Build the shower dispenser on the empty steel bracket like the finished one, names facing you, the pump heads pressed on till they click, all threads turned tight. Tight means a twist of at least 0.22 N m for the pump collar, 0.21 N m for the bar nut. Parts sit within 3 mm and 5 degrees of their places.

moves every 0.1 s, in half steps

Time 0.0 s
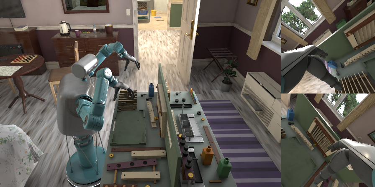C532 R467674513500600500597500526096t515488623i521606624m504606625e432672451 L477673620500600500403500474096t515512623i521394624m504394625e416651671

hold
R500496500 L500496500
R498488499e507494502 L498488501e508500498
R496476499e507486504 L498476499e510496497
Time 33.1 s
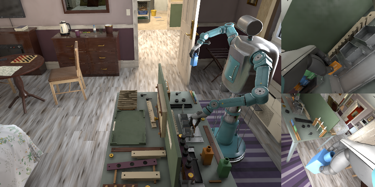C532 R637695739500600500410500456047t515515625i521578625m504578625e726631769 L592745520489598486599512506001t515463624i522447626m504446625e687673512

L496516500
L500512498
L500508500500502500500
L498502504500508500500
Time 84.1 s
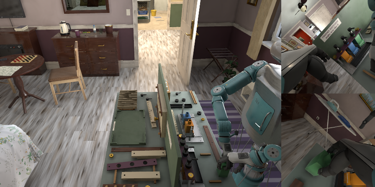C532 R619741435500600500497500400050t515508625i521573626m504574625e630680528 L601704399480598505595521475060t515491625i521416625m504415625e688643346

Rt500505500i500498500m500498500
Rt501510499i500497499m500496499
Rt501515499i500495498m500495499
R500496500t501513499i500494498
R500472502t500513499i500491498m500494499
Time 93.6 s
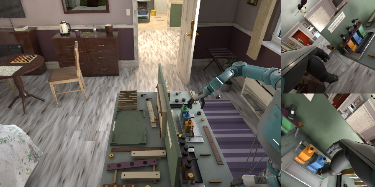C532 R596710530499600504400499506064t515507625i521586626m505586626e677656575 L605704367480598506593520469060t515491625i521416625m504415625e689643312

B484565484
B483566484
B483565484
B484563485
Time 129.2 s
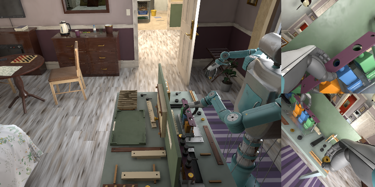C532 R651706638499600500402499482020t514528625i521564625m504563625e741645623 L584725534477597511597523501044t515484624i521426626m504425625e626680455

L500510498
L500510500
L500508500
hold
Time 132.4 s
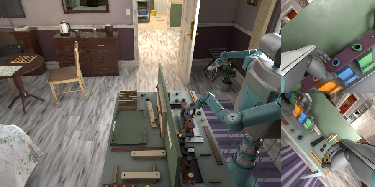C532 R651706638499600500402499482020t515528624i521564625m504562625e741645623 L582730533498599512600502501044t515484624i521426626m504425625e626679456

L504502500502500500500
hold
hold
L498500500
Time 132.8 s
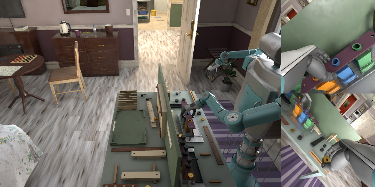C532 R651706638499600500402499482020t515528624i521564625m504562625e741645623 L583730533498599513600501501044t515484624i521426626m504425625e626679456

L498502500
L500502500
hold
hold
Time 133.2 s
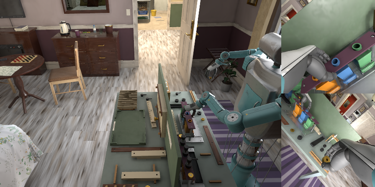C532 R651706638499600500402499482020t515528624i521564625m504562625e741645623 L583731533498599513600501501044t515484624i521426626m504425625e626680456

hold
L500506500500500502500
L500514502
L500516502
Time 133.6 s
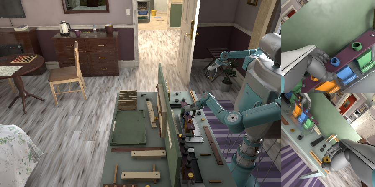C532 R651706638499600500402499482020t515528624i521564625m504562625e741645623 L583732534498599513600502501044t515484624i521426626m504425625e627680456

L500514500
L500510498
L500506500
hold
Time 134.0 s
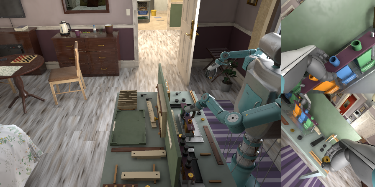C532 R651706638499600500402499482020t515528624i521564625m504562625e741644623 L583734534498599513600502501044t515484624i521426626m504425625e627681456

L500502500
hold
hold
R480504482 Lt501495500i500504500m500502500
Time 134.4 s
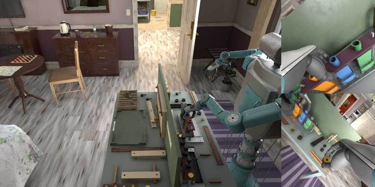C532 R651706638499600500402499483020t515528624i521564625m504562625e741644623 L583734533498599513600502501044t515484624i521425626m504425625e627681456

R458508464500498500500 Lt499500500i500501500m500501500
R437514444 Lt500501500i500499500m500499500
R421518429500498500500e430496549 L500498500t500501500i500498500m500498500
R414520420500496500500e416506552 L502476498t500502500i500497500m500497500
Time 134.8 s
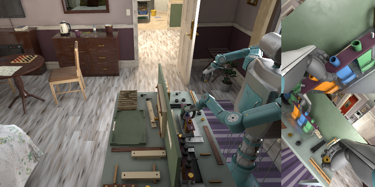C532 R636709625500600500402500481020t515528624i521564625m504562625e731643631 L583734533498599513600502501047t515486624i522424626m504423625e627681456

R412520418500496500500e404514551 L503452492498504502500t500503500i500497500m500497500
R410520418500496500500e390516546 L516446456498512504500t500505500i500493500m500494500
R410518418 L531452421497522506500t500503500
R412518416500498502500 L541464396497528508500e498484370
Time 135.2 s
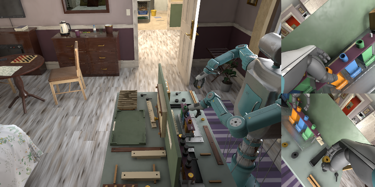C532 R617714607500600500403500478020t515528624i521564625m504562625e708645641 L587723522495599512599507490057t515490624i522417626m504418625e625678444

R412516418500498502500 L546470387497532508500e513476360
R412520422500496500500 L548474385495532509500e527472359
R410520420t499510498 L548476387495532509500e541468362
R410520418500498500500 L546476387497532508500e557462360
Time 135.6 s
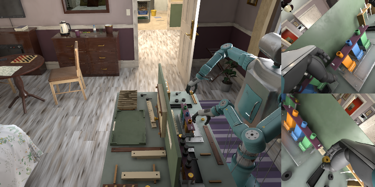C532 R598718590500600501403501475020t514528625i521564625m504562625e677644642 L597717498490599511594513467058t515490624i522417626m504417625e630673415

R414518420500496502500 L546476385497534508500e574452363
R427516430 L548476385499534508500e592444369
R443518447 L548476389499532508500e609438379
R465518469500500500500 L541478402499526508500e608440406
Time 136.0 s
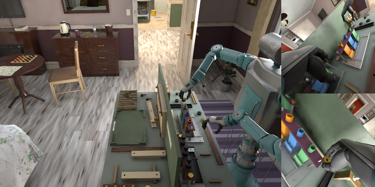C532 R584722577500600501403500474020t514528625i521564625m504562625e653644633 L606712475486598512582519446058t515490624i522417626m504417625e649662387

R487518487 L533482421499522506500
R498516498 L521488448500516504500
R500510500 L511492469500508502500
R498504500 L506498483500504500500
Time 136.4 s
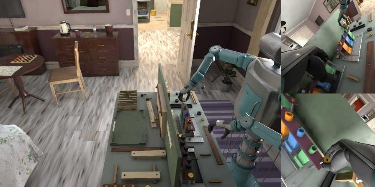C532 R583725576500600501403500474020t514528625i521564625m504562625e650645631 L610710465484598514576521439058t515490624i522417626m504417625e664653377

Rt501510498 L503500492
L502500496500502500500
hold
hold
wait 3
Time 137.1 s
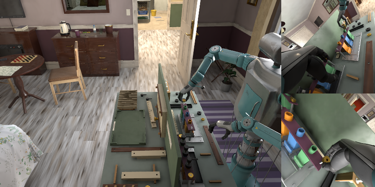C532 R583725576500600501403500474020t514528625i521564625m504562625e650645631 L611710464484598514575521437058t515490624i522417626m504417625e666653376

hold
R500500498t502510497
hold
hold
hold
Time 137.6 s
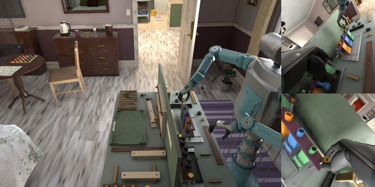C532 R583725576500600501403500474020t515528624i521564625m504562625e650645631 L611710464484598514575521437058t515490624i522417626m504417625e666653376

R506504501501498510500
R508508501500498522500
R510510501500500526500
R510510499500500524500
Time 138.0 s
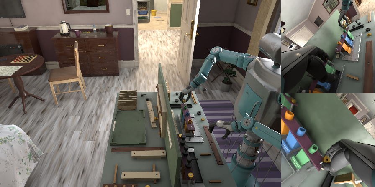C532 R584726576488599501404489473020t515528624i521564625m504562625e654649633 L611710464484598514575521437058t515490624i522417626m504417625e666653376

R506508499499500516500
R502508500
R494504501
R490502501500500498500
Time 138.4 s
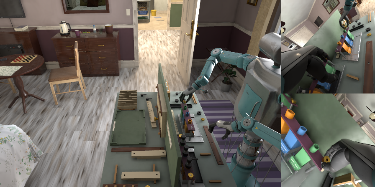C532 R584728576481598501405482473020t515528624i521564625m504562625e656651634 L611710464484598514575521437058t515490624i522417626m504417625e666653376

R492502501501500486500
R494502499502500474500
R494502499502500474500
R496502498500500480500
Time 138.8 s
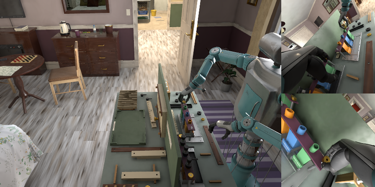C532 R583728576495600502404496473020t515528624i521564625m504562625e651648632 L611710464484598514575521437058t515490624i522417626m504417625e666653376

R498502500499500488500
R500500500
hold
hold
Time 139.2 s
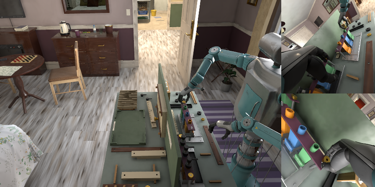C532 R583729576500600501404501473020t515528624i521564625m504562625e649647631 L611710464484598514575521437058t515490624i522417626m504417625e666653376

R500504500
R500510500
R500510500
R500508498
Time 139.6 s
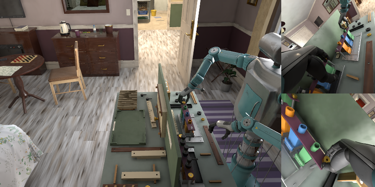C532 R583730576500600501404501473020t515528624i521564625m504562625e649648630 L611710464484598514575521437058t515490624i522417626m504417625e666653376

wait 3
Rt500505499i500497500m500498500
Rt501500500i500501500m500500501
Rt500499500m500501500
Rt500499500i500502500m500502500
Rt500498500i500502500m500503499
Rt500497500i500503500m500503500
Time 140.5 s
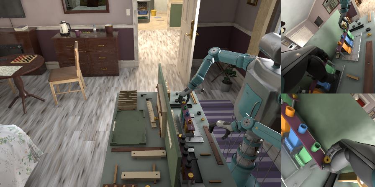C532 R583731576500600501404501473024t515526625i521566625m504564625e649648630 L611710464484598514575521437058t515490624i522417626m504417625e666653376

Rt500492500i500509501m500511500
Rt500488500i500514500m500515500
R500500502t500484500i500518500m500518500
Rt500485500i500516500m500516500
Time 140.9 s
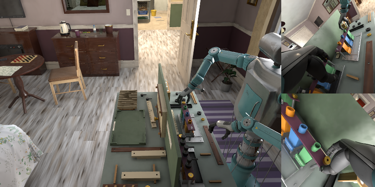C532 R583731576500600501404501473049t515515625i521579625m504579625e649648630 L611710464484598514575521437058t515490624i522417626m504417625e666653376

Ri500510500
hold
hold
hold
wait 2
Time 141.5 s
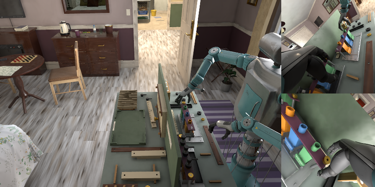C532 R583731576500600501404501473070t515504625i521589625m504589625e649648630 L611710464484598514575521437058t515490624i522417626m504417625e666653376

R498500500500496500500
R496498502498492500500
R496498500498488500500
R497498494498486500500e494488497
